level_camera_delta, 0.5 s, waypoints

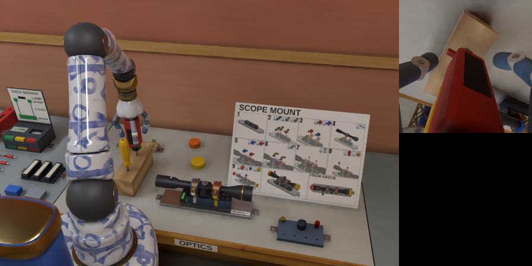R -246 759 1080, 1 100 -1, 97 -1 -25, 72, tips 0 -43 146, 38 22 147, -38 22 147. Base. Camera 915, -2 57 82, 100 3 0

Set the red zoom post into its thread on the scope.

R500474500500500500499t500500501i500500500m500500500 B500500500
